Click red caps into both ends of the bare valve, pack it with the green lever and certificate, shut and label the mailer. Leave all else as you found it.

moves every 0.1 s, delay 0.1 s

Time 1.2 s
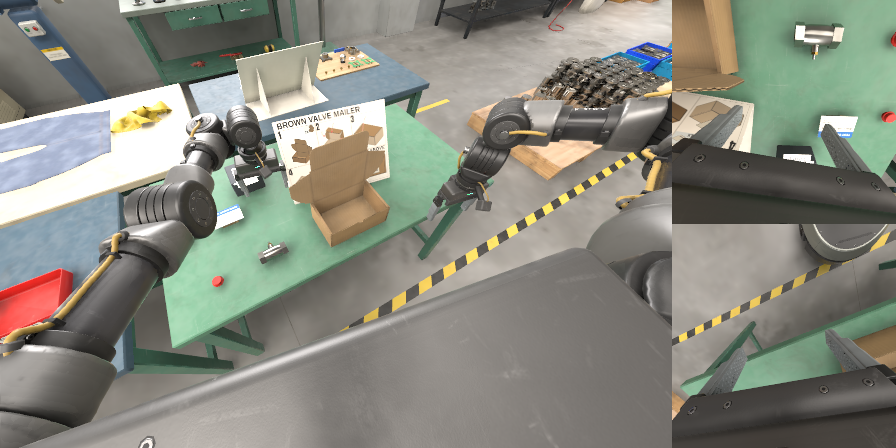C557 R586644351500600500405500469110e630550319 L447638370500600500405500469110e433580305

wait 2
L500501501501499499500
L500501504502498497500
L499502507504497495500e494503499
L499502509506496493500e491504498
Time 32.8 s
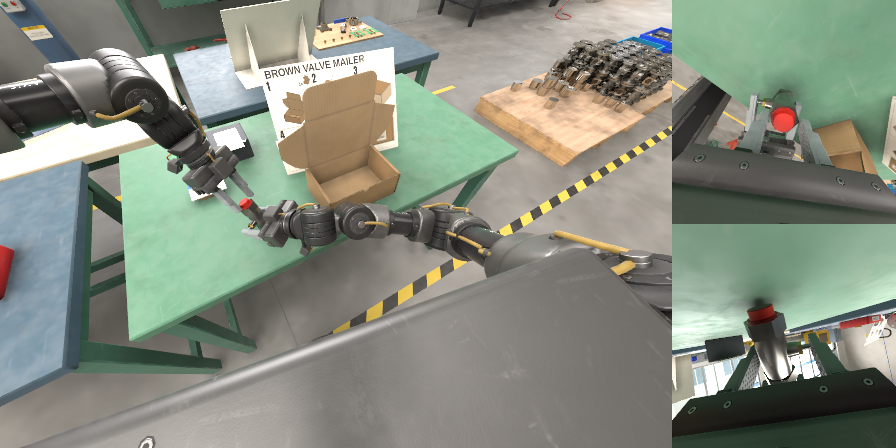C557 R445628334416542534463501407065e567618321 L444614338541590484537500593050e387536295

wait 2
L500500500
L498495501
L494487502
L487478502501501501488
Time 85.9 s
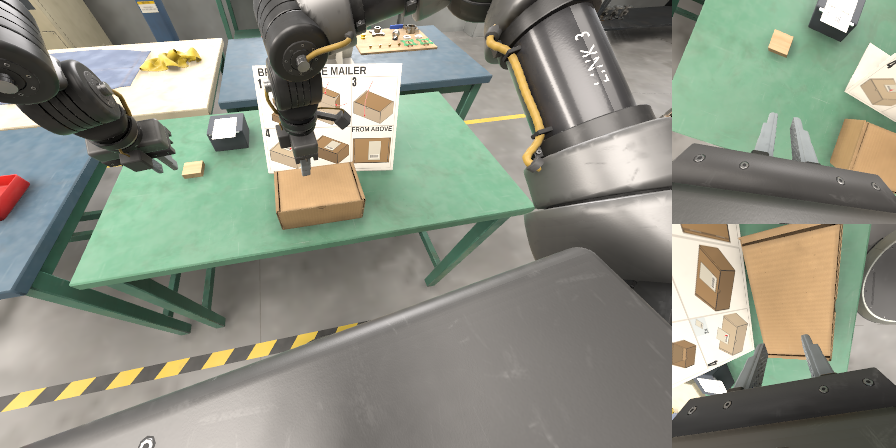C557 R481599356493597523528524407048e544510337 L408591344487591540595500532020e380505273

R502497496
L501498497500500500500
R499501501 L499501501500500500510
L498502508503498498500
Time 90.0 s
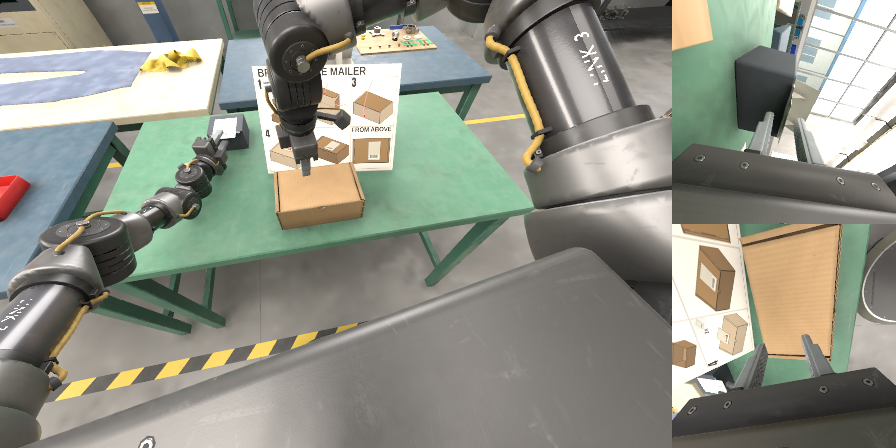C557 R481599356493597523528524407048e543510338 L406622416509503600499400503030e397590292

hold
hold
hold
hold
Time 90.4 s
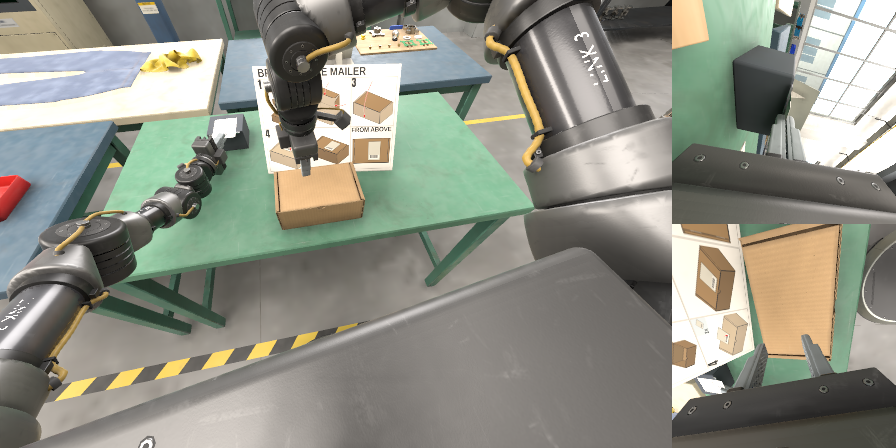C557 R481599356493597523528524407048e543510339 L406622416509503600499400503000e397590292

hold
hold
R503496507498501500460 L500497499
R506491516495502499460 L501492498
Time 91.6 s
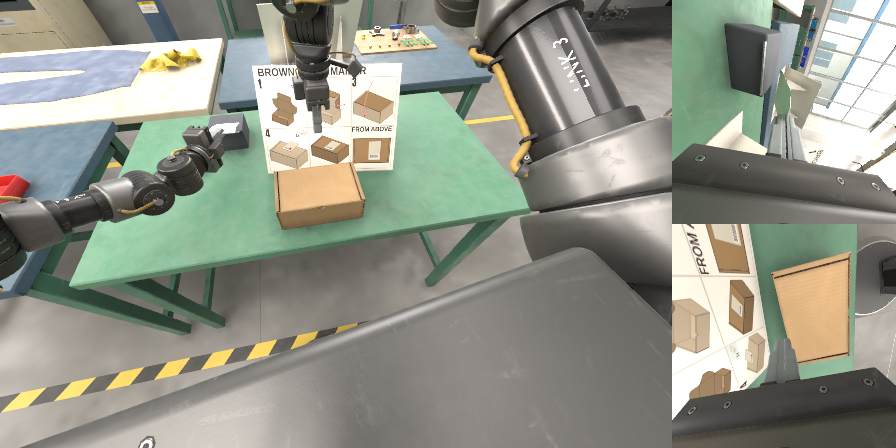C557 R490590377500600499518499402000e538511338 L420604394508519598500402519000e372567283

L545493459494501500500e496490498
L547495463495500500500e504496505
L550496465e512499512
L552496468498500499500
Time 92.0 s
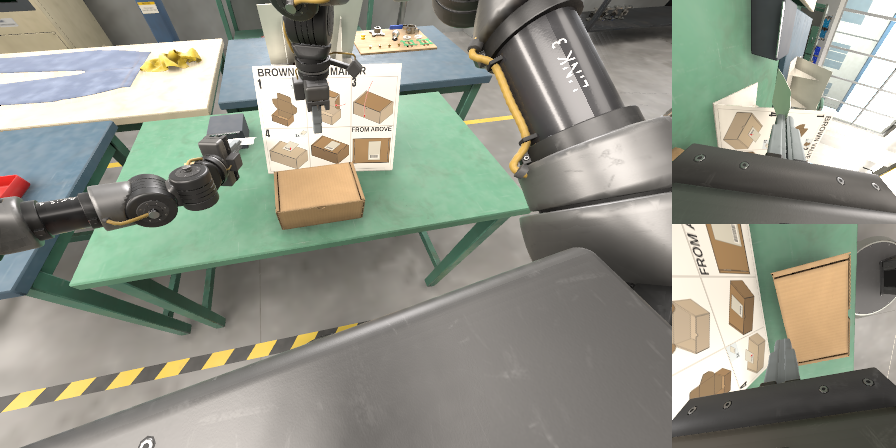C557 R490590376500600500518500402000e538511338 L439602377508525596500403525000e373564284

L555497471499500499500
L557498474
L557499477501500499500e547487535
L558500479502500499500e564468542
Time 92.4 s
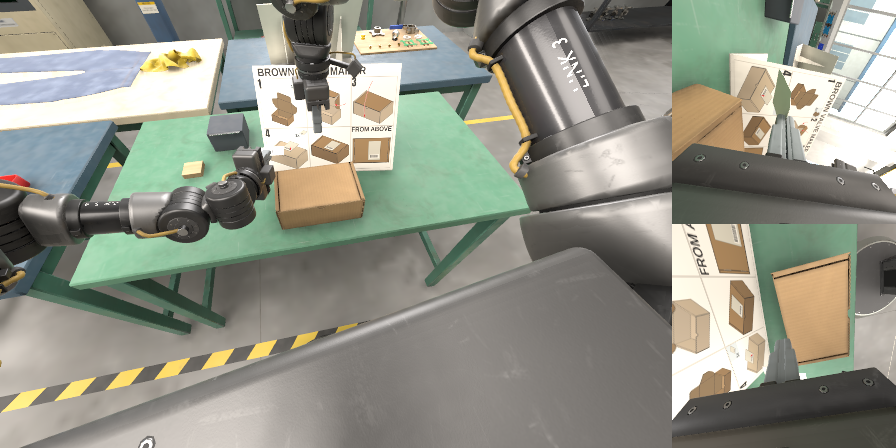C557 R490590376500600500518500402000e538511338 L460601367509526596499403526000e382566291

L558501482503499499500e579459541
L557503483504499499500e585463532
L550508484504499500500e578477521
R500501499 L541514483503500500500e561492511
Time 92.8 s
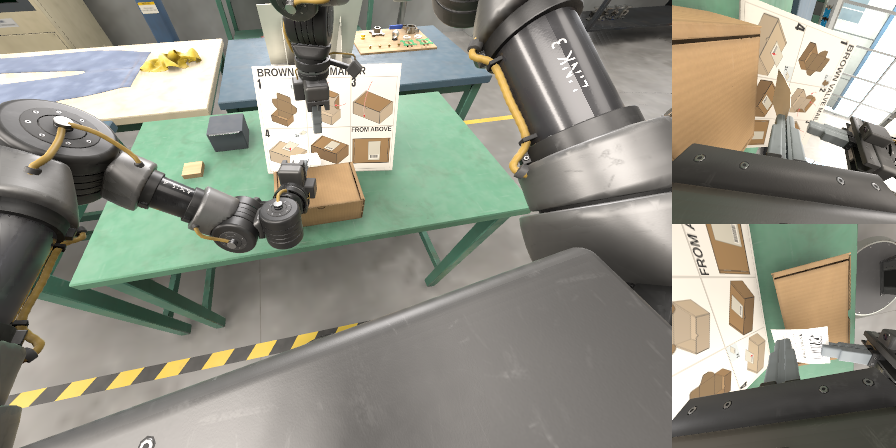C557 R489590376500600500518500402000e538511338 L486603358509520598497402521000e421549308

R500506496 L526518484502500499500e542499505
R500513493 L514521485e529503502
R501518490 L506521488e519506501
R502522488 L503520489e514507500
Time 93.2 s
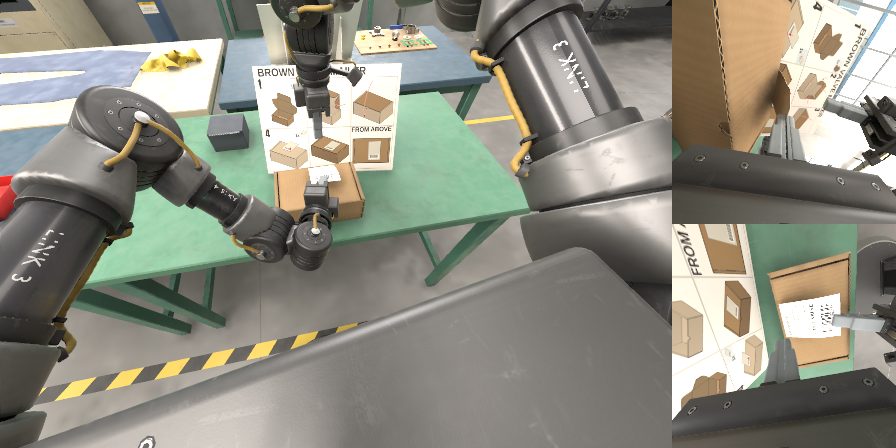C557 R490594374500600500518500402000e540512339 L494610352509518598496402519000e434548310

R503522488 L502516491e509507500
R502521488 L501511494e504506500
R502517490 L501506497e498506500
R501512493 Le496504500
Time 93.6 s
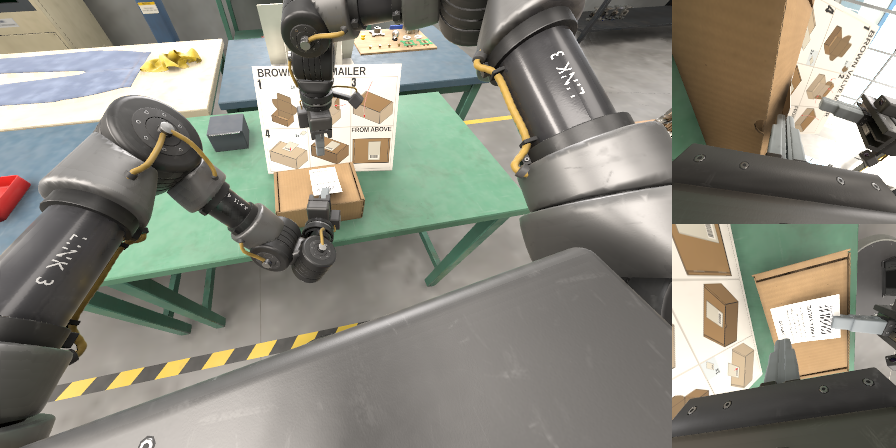C557 R491604369500600500518500402000e544517342 L494616349509518598496402519000e439551310

R500505497 L499500499
R500501499
hold
hold
hold
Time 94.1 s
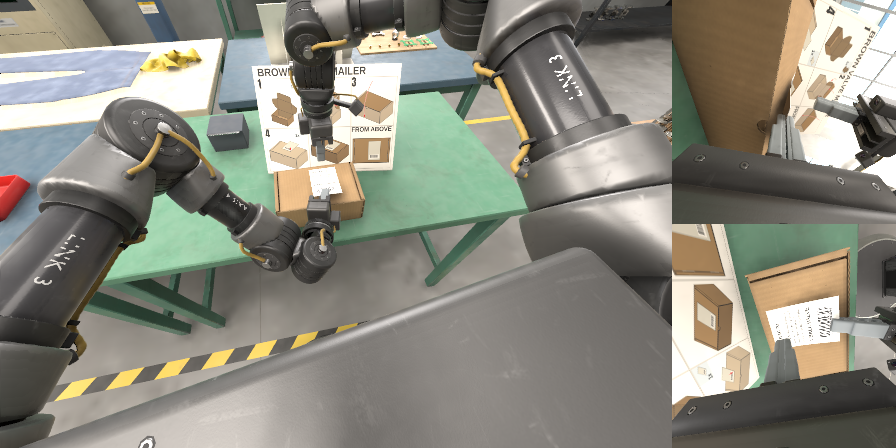C557 R491606368500600500518500402000e545518342 L494616349509519598497402519000e438551310

R500500500
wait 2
R500506500
R500513500 L499500499e498500500
R501521500 L498500498500501500500e496498499
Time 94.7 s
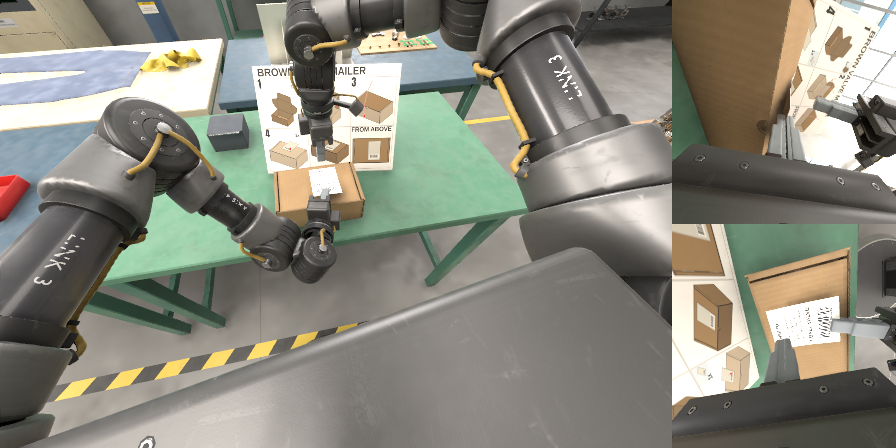C557 R491607368500600500518500402000e545520343 L494616349509519598497402519000e438552310

R501526500 L498500498e498497500
R500526500 Le498499500
R500521500
R500514500
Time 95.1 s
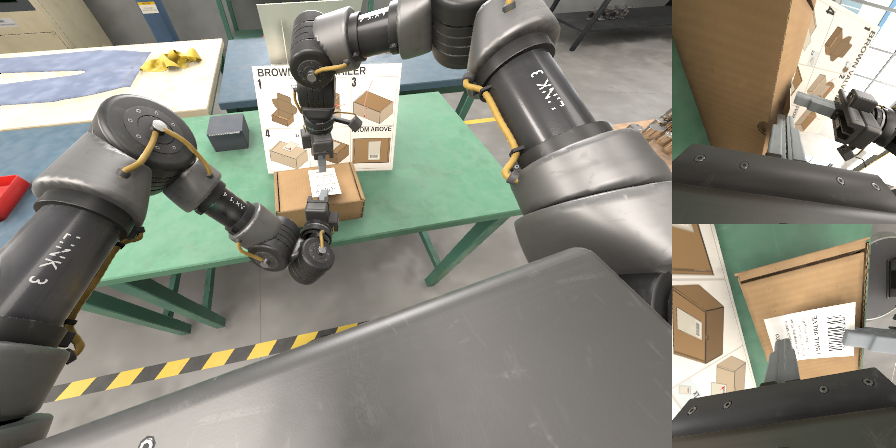C557 R491618368500600500518500402000e544527345 L493616348510519598497402519000e437551310

R500509500
hold
hold
hold
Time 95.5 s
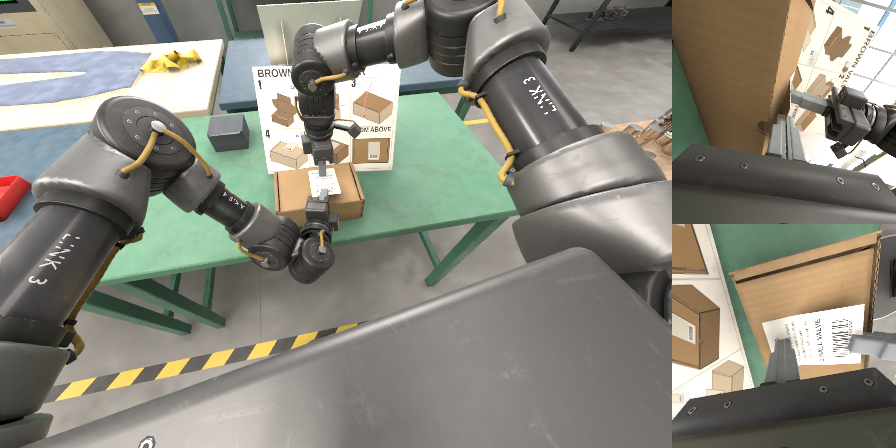C557 R491619369500600500518500402000e544527346 L493616349510518598497402519000e436551310

L500500499500500500516
hold
hold
hold
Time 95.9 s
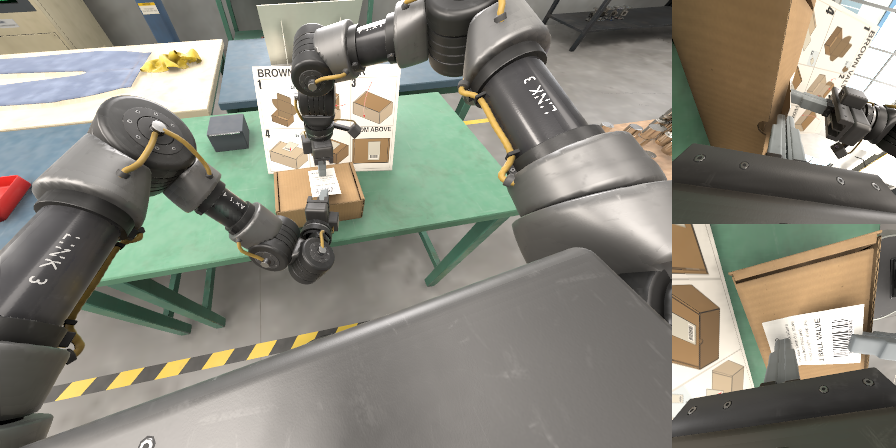C557 R491619369500600500518500402000e544527346 L493616349510518598497402519006e437551310

L500502499
L500500499e495502500
L500498499e494501500
L499497493e495500500
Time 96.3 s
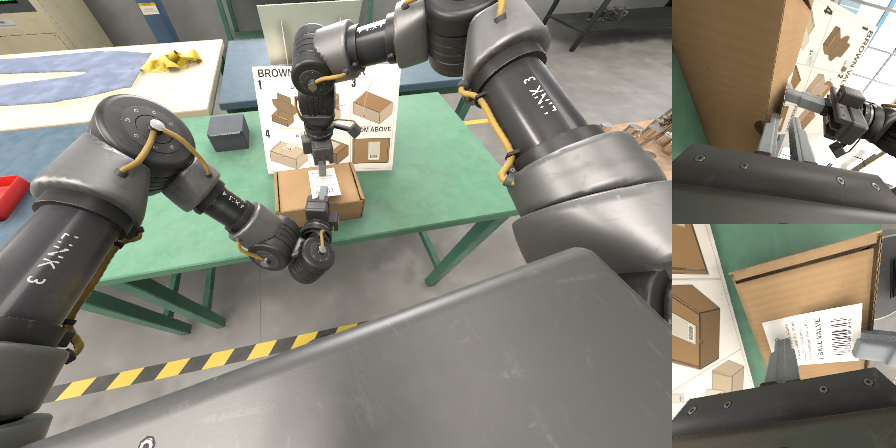C557 R491619369500600501518501402000e544527346 L493615349510518598497402519016e435551310

L498495486e496499500
L497494478e494502501
L497492472e491508500
R500505500 L497489471e488513499
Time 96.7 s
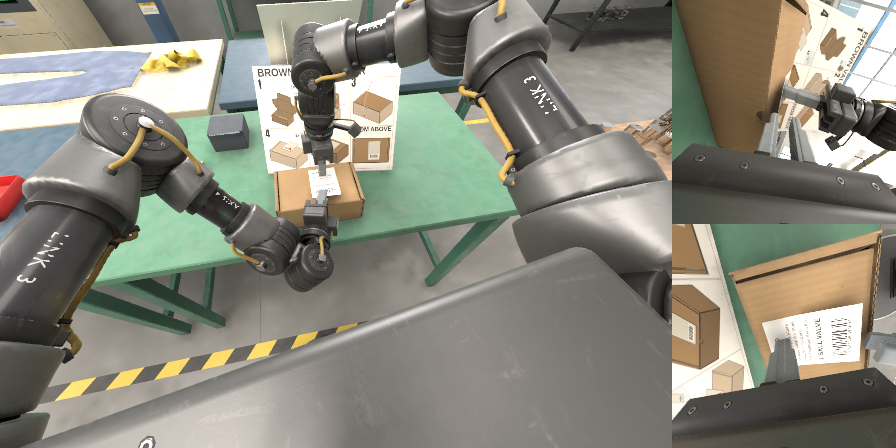C557 R491619369500600500518501402000e544527346 L493613342510518598497402519016e434551310

R500502499 L498487474e486515499
R502497493 L498488483e488511499
R503492486 L499492490e493508499
R504494479500500500500 L500496495e497502500
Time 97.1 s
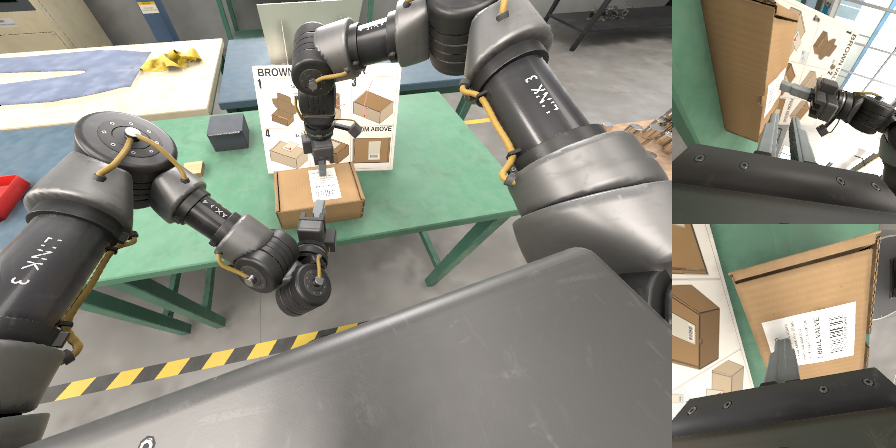C557 R492618366500600500518500402000e546526345 L492608330510519598497402519016e428557309

R504500477 Le500501500
R503508484 L500500500
R501512494
R500510499
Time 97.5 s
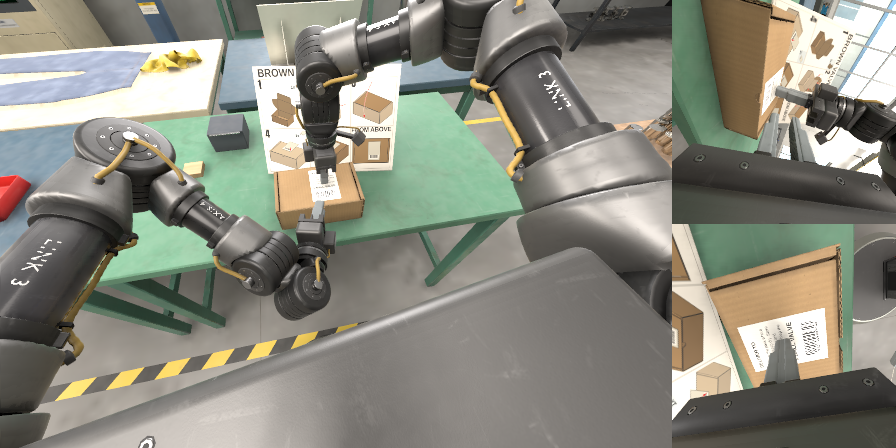C557 R493619360500600500518500402000e548526346 L492607330510518598497402519016e428558309

hold
R500507500
R500506500
R500503499
R501498496
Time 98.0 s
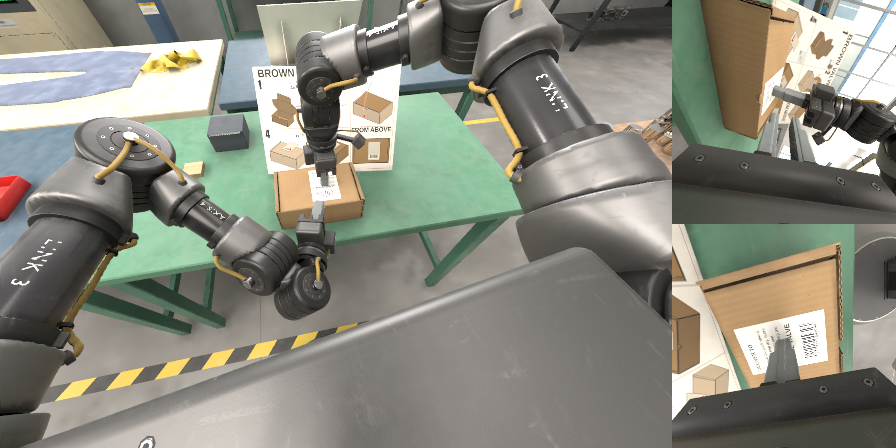C557 R493620359500600501518501402000e548527346 L492607330510518598497402519016e428558309

R503494487e503492498
R504492478
R504499478
R503507484
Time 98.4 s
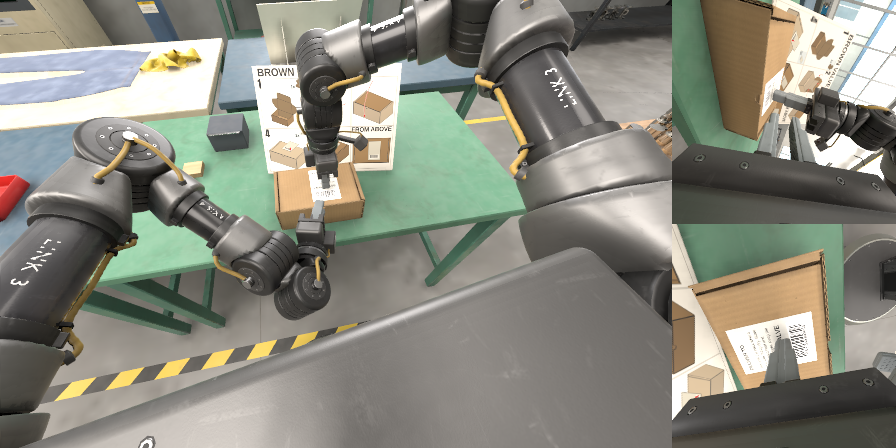C557 R494618353500600500518500402000e550524345 L492607330510518598497402519016e428558309

R501511492
R500509498
R500507499
hold
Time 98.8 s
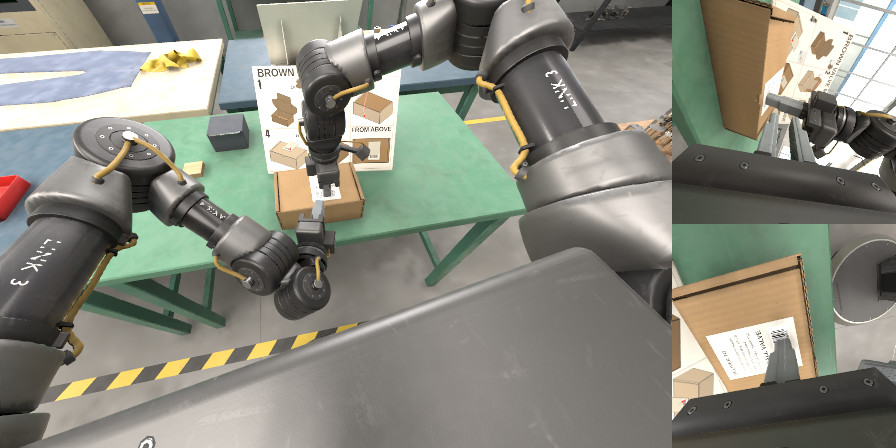C557 R495620350500600501518501402000e550526346 L491607330510518598497402519016e428558309

hold
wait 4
L499501502
hold
L500500501
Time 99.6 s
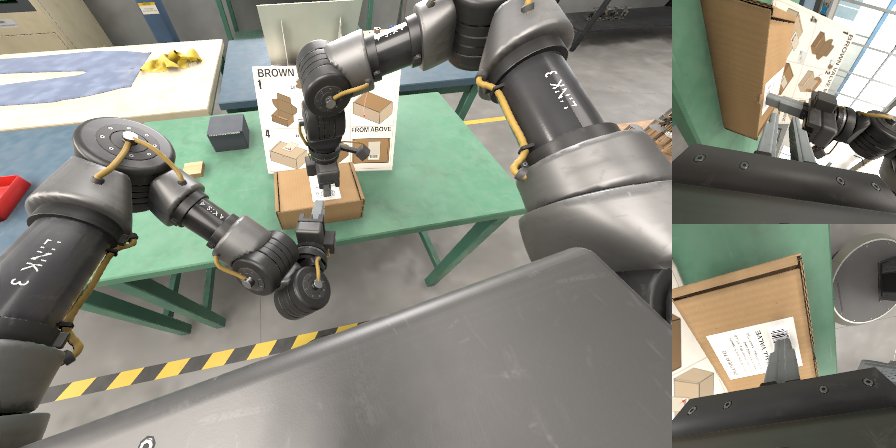C557 R495620350500600501518501402000e550526346 L491607330510518598497402519016e428558309

hold
R500503499 L500497502500500500540
R500496499 L499491504500500500540
R500484499499500500540 L497481507500500500540
R500468500500500500540 L495470511500500500531
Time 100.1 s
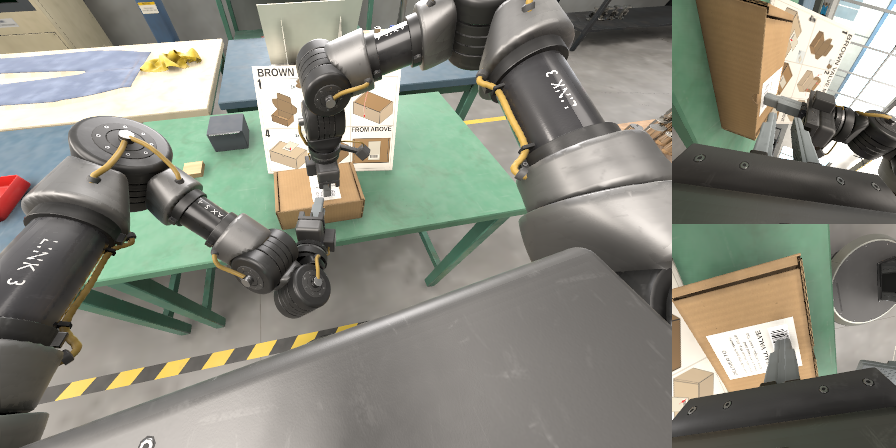C557 R495619349500600500518500402000e551525345 L491605331510518598497402519029e427557309

R500459499500500500540 L495465512
R499458499500500500540e503470489 L496468512e479489496
R499464498500499500532e501471488 L495478513
R499471496e501472487 L496491512
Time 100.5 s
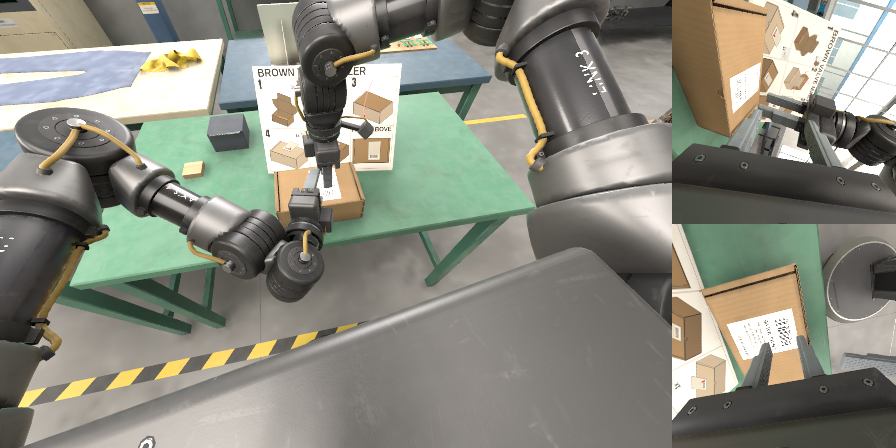C557 R495605351500600500516500401042e553516343 L490592334510518598497402518061e418553308

R499480494e502479490 L497501510
R499486494e503487494 L497506508
Re503493497
hold
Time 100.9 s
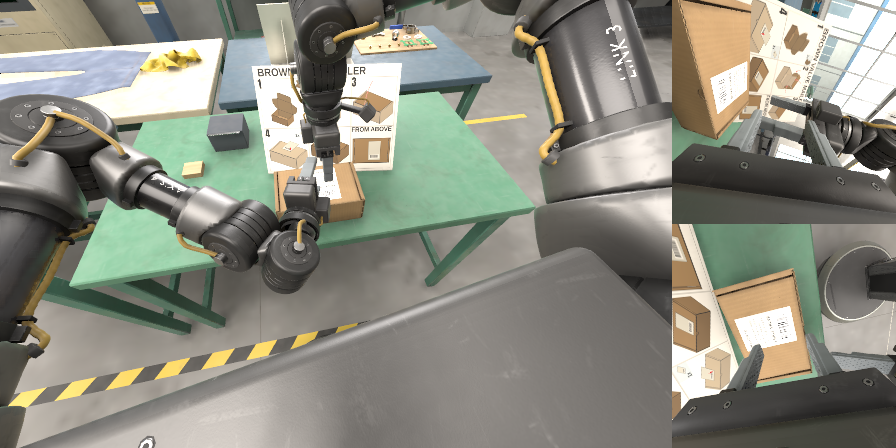C557 R495596350500600500517500401059e553507339 L489588337510517598497401517060e415551307

L500502500
hold
hold
L500500498
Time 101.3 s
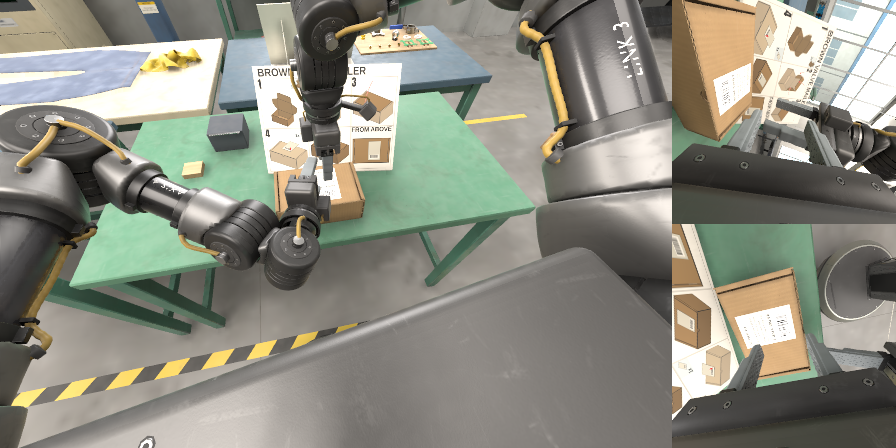C557 R495596349500600500518500402059e553507339 L489589337509518598497402519060e415552307

hold
hold
L501500500
hold
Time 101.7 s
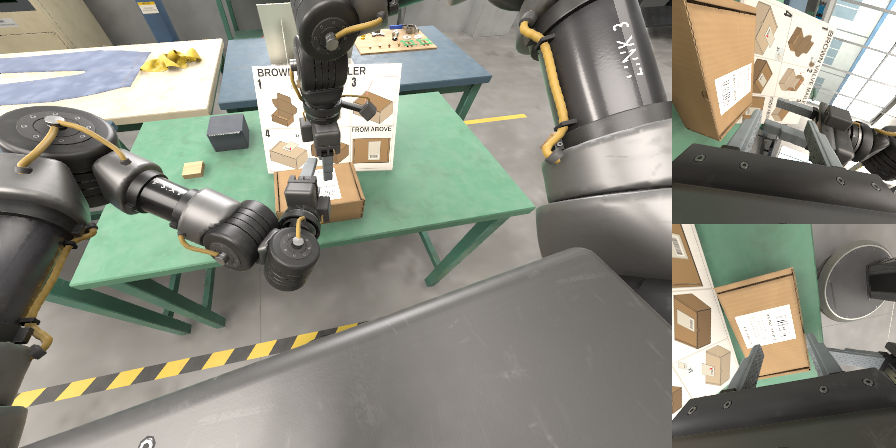C557 R495596349500600500518500402059e553507339 L489589337510519598497402519060e415552307

hold
hold
hold
hold
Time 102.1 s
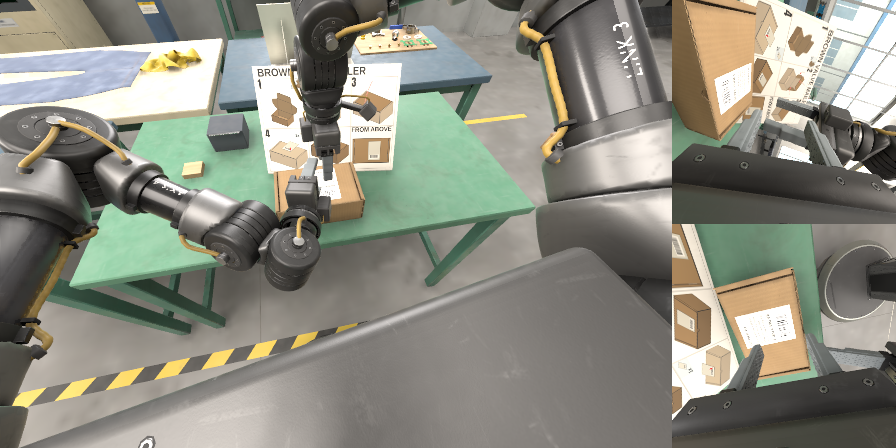C557 R495596350500600500518500402059e553507339 L489589337510519598497402519060e415553307

hold
hold
hold
hold
